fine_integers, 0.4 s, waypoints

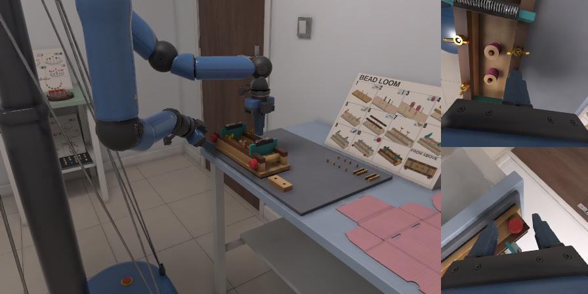R 436 64 61, 76 33 -56, 0 86 50, 63. L 578 -60 100, -1 0 -100, 100 0 -1, 0. Base. Camera -96 -960 515, 46 80 -39, 86 -51 -2
43646,6422,6134,2715,22142,5986,6285,57825,-6037,9975,-22137,-22195,55,0,0,0,0

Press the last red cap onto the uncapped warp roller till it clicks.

40859,1247,11684,2726,22045,5965,9365,57769,-2218,16330,-22211,-22211,-1,4000,-32,31,1
